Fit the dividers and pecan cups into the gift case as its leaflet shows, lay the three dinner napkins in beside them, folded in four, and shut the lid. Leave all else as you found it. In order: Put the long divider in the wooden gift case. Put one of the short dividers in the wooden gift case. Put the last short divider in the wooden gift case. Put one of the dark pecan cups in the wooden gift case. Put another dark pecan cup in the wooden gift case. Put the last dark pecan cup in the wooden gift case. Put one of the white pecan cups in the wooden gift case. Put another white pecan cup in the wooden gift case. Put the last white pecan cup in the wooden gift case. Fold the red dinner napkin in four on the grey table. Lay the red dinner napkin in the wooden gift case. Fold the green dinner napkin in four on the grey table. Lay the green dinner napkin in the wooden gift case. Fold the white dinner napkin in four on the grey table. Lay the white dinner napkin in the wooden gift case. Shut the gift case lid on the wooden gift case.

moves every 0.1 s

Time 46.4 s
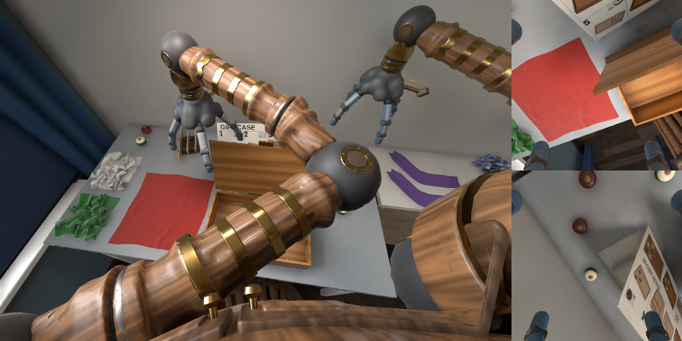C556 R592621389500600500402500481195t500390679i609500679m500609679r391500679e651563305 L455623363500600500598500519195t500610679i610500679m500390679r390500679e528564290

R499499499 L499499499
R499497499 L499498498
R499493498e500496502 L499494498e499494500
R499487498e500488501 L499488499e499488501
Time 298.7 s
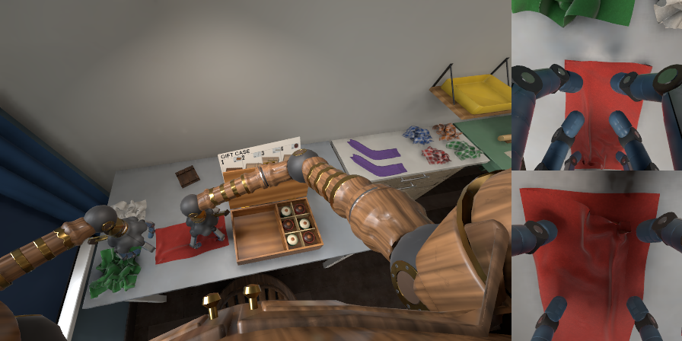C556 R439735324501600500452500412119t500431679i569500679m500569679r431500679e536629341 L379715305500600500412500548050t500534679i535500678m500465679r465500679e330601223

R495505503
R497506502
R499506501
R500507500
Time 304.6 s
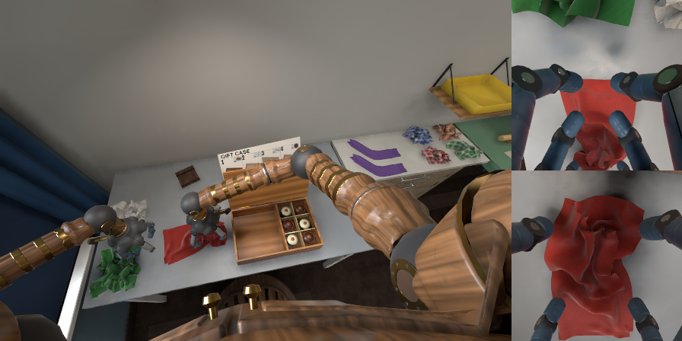C556 R442729324500600500452500412133t500423679i576500679m500575679r424500679e539626344 L379715305500600500412500548050t500534679i535500678m500465679r465500679e330601223

R501491499t500485500i516500500m500516500r484500500
R501493500
R501496500
R501498499
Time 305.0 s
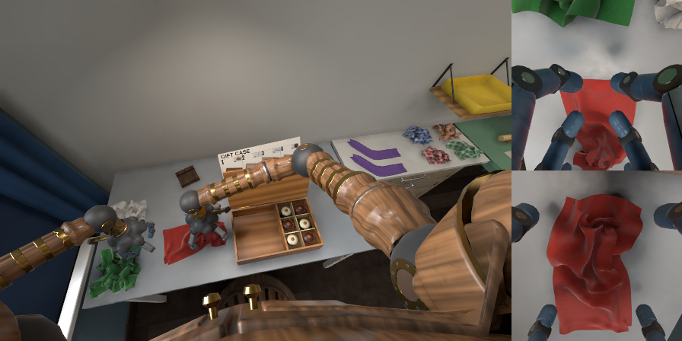C556 R442726324500600500452500412162t500409679i591500679m500591679r409500679e539625345 L379715305500600500412500548050t500534679i535500678m500465679r465500679e330601223

hold
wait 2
R503497499t500505500i496500500m500497500r503500500
R505495499t500511500i491500500m500491500r509500500
R507491498500501500500t500512500i488500500m500489500r511500500
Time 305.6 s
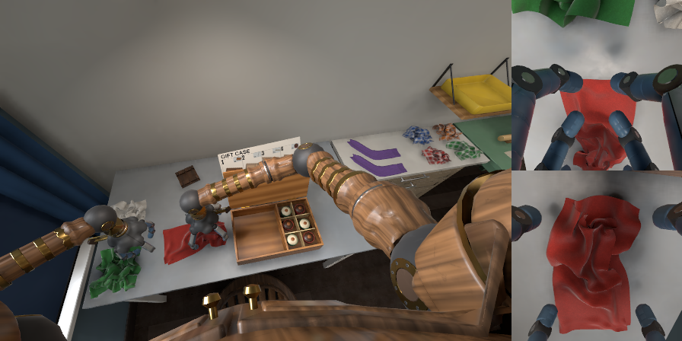C556 R442725324500600500452500412158t500411679i589500679m500589679r410500679e540625345 L379715305500600500412500548050t500534679i535500678m500465679r465500679e330601223

R510487496500502500500i488500500m500489500r512500500
R513482495500503500500t500504500i488500500m500489500r512500500
R516479494500503500500t500503500i488500500m500488500r512500500
R518477494500503500500t500505500i488500500m500488500r512500500
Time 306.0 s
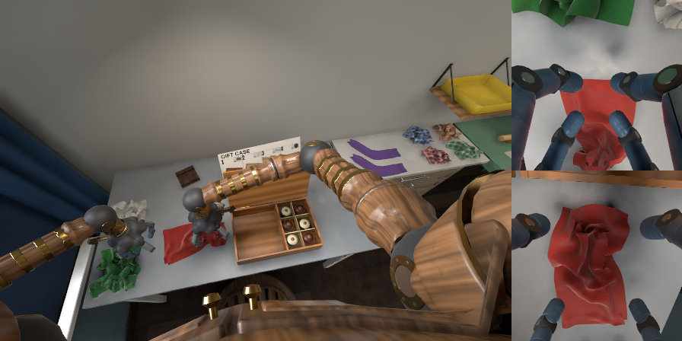C556 R448717322500600500448500415131t500422679i572500679m500573679r427500679e546624347 L379715305500600500412500548050t500534679i535500678m500465679r465500679e330601223

R520476494500504500500t500507500i488500500m500488500r512500500e516491507
R522478495500504499500t500508500i488500500m500488500r512500500
R524480496499503499500t500511500i488500500m500488500r512500500
R526483497t500512500i488500500m500488500r512500500
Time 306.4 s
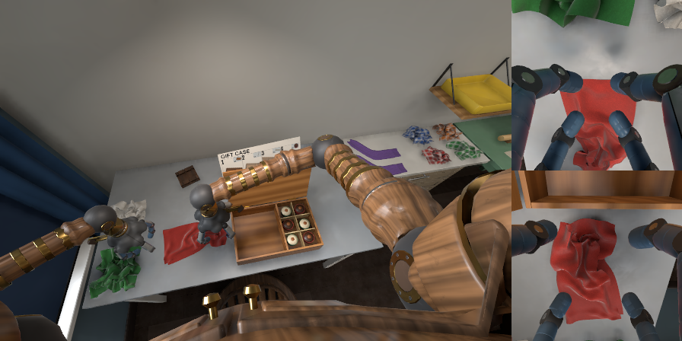C556 R455709320500600501444500417110t500431679i559500679m500560679r440500679e555620349 L379715305500600500412500548050t500534679i535500678m500465679r465500679e330601223

R529487499t500512500i488500500m500487500r512500500
R531490500t500513500i488500500m500487500r512500500
R532492500t500513500i488500500m500487500r513500500
R533493500t500513500i488500500m500488500r512500500
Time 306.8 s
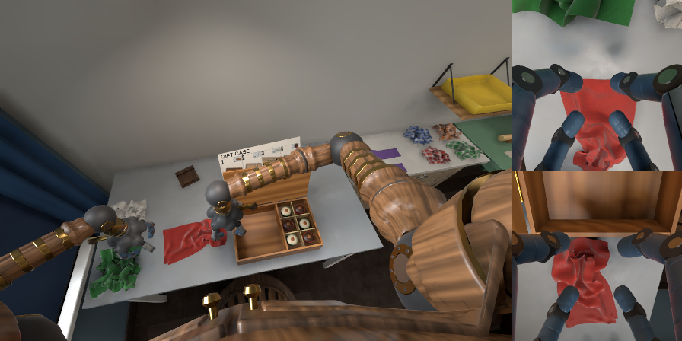C556 R470703320500600500443500418074t500450679i543500679m500543679r457500679e569617350 L378715305500600500412500548050t500534679i535500678m500465679r465500679e330601223

R533493501t500513500i494500500m500494500r506500500
R533493502t500503499i498500499m500497499r503500499
R533494501t500506497i490500496m500489496r511500496
R531494501t500503500i498500500m500498500r502500500
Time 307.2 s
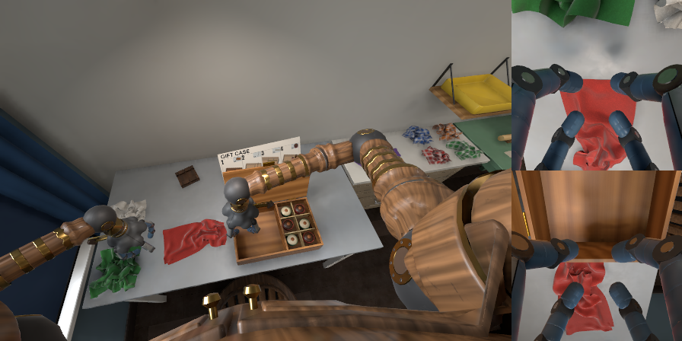C556 R484700321500600500443500418055t500460678i534500678m500534678r466500678e583613348 L378715305500600500412500548050t500534679i535500678m500465679r465500679e330601223

R528495501
R523496501t500502502
R518496500t500504499i494500498m500495498r506500498
R512497500t500502500i501500500m500501500r499500500
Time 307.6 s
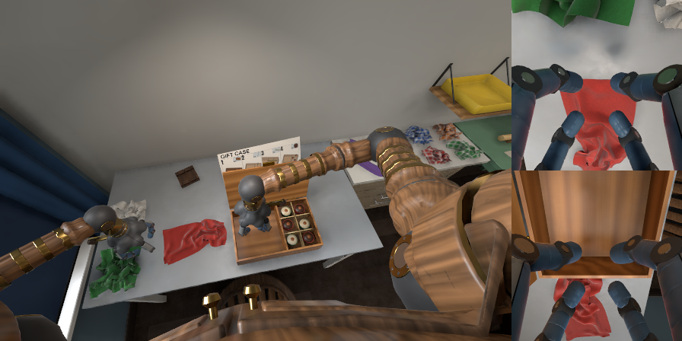C556 R493698321500600500443500418051t500464679i534500679m500534679r466500679e593610346 L378715305500600500412500548050t500534679i535500678m500465679r465500679e330601223

R508499500
R504499499
hold
hold
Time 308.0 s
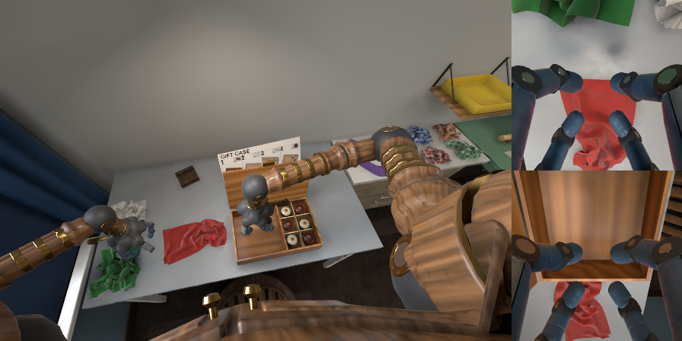C556 R496698321500600500443500418050t500465679i534500678m500534679r465500679e595609346 L378715305500600500412500548050t500534679i535500678m500465679r465500679e330601223

hold
Lt500504501i506500502m500497501r494500502
Lt500522506i525500506m500479506r475500506
Lt500544506i574500500m500452506r426500500
Lt500558501i596500482m500439500r404500482
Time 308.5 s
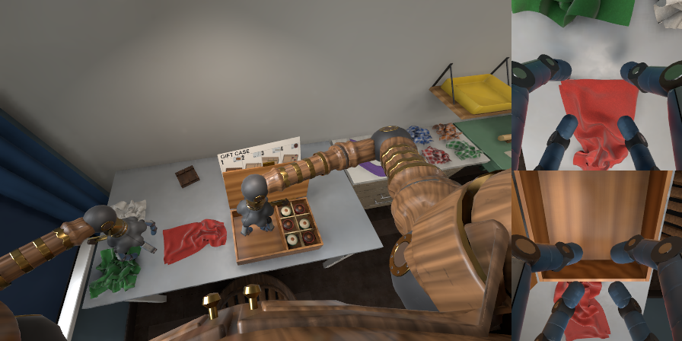C556 R496698321500600500443500418050t500465679i534500678m500534679r465500679e595609346 L378715305500600500412500548078t500550683i552500684m500452683r448500684e330601223

Lt500550494i577500474m500448494r423500474
Lt500530493r460500477
Lt500513496i516500488m500487496r485500488
Li507500494r493500494
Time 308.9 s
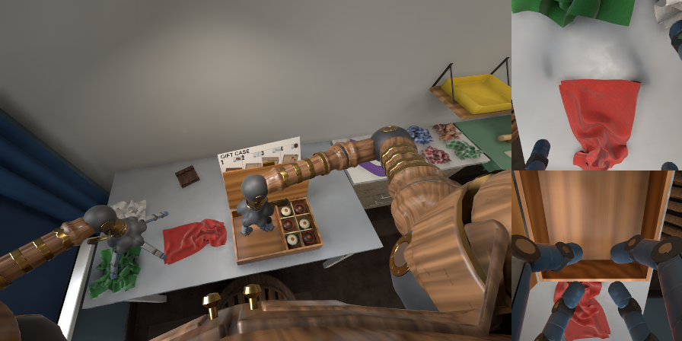C556 R496698321500600500443500418050t500465679i534500678m500534679r465500679e595609346 L378715305500600500412500548195t500609679i643500660m500392680r357500660e330601223

hold
Rt500499501i502500501m500502501r498500501
Rt500486504i517500505m500515504r483500505 Lt500499500
Rt500461507i553500507m500540507r447500507
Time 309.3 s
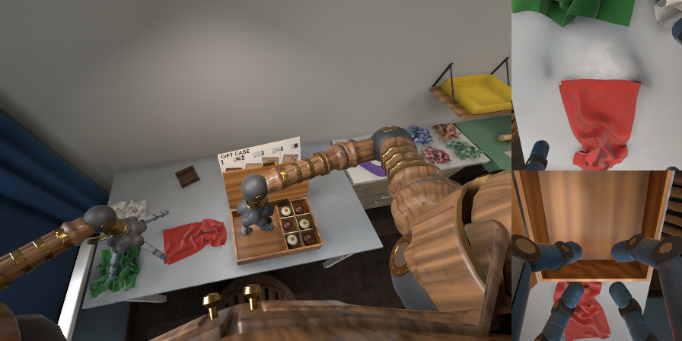C556 R496698321500600500443500418052t500464680i536500679m500536679r464500679e595609346 L378715305500600500412500548195t500610679i646500658m500391679r354500657e330601223

Rt500447503i593500488m500558502r408500488
Rt500451497i580500480m500558495r420500480
Rt500466494i548500479r451500479
Rt500480495i519500488
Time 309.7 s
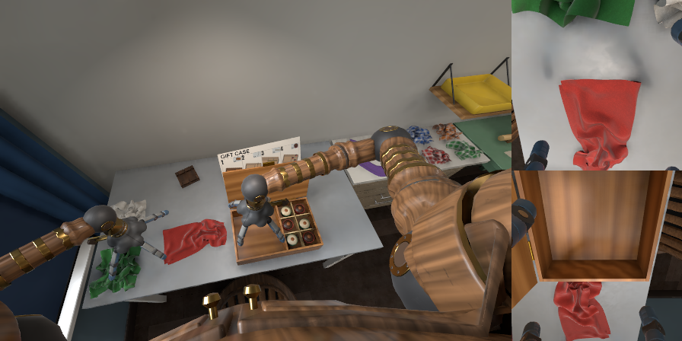C556 R496698321500600500443500418185t500399682i631500669m500604681r368500668e595609346 L378715305500600500412500548195t500609679i646500657m500391679r354500657e330601223

Rt500489497i514500490r487500490
Rt500495498i510500492r493500494
Rr494500495
Rt500507500m500498500r497500497 Lt500497500m500502500
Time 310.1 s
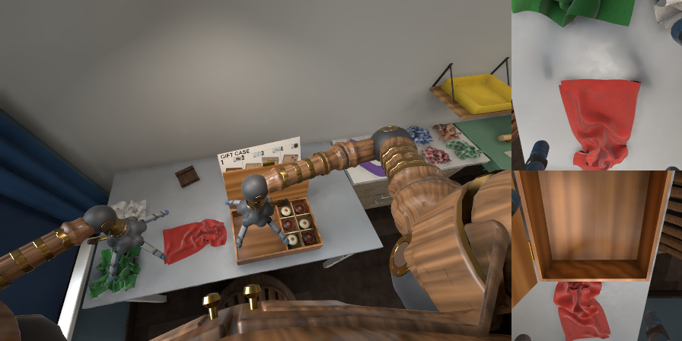C556 R496698321500600500443500418195t500389679i645500659m500609679r356500660e595609346 L378715305500600500412500548195t500609679i646500657m500391679r354500657e330601223

R500500499t500513500m500492500r498500498 L502499499t500491500m500508500
R498500498t500512500m500488500 L503499500t500488500m500511500
R494500497t500509500m500489500 L504500500t500490500m500510500
R491500496t500506500m500489500 L504500501t500493500m500510500
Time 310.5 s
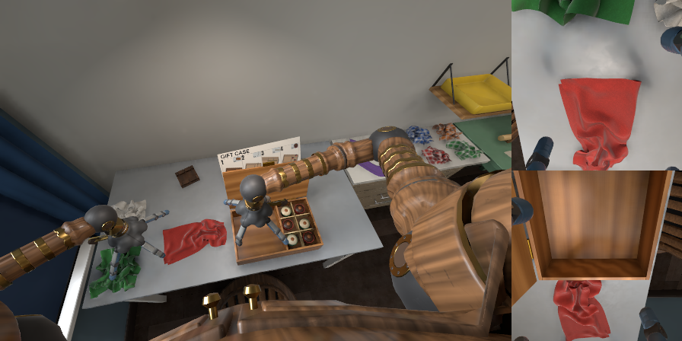C556 R494698321500600500443500418174t500403679i646500658m500597679r354500658e593610347 L379715305500600500412500548175t500597679i646500657m500402680r354500657e330601224

R488500495t500505500m500489500 L505500501t500495500m500510500
R485501494t500505500m500489500 L506499502t500495499m500510499
R482501493t500506500m500489500 L506500502500499500500t500494499m500510499
R481501493501501500500t500507500m500489500 L505500502500497500500t500493500m500511500
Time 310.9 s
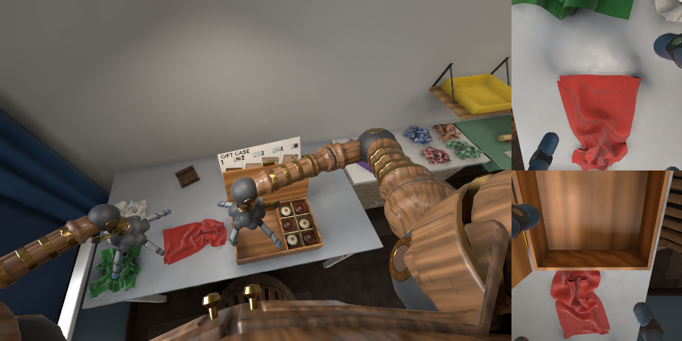C556 R487698319501600499443500418153t500411679i646500658m500583679r354500658e585613348 L381715306500600500412500547155t500589678i646500657m500415679r354500657e330602225

R480500493t500508500m500489500e476505505 L504500502500497500500t500492500m500512500
R480501493t500508500m500489500 L504500503500497500500t500492500m500512500
R480501493t500508500m500489500 L503501503500496500500t500492500m500512500
R480500492t500508500m500488500 L503501502500496500500t500492500m500512500
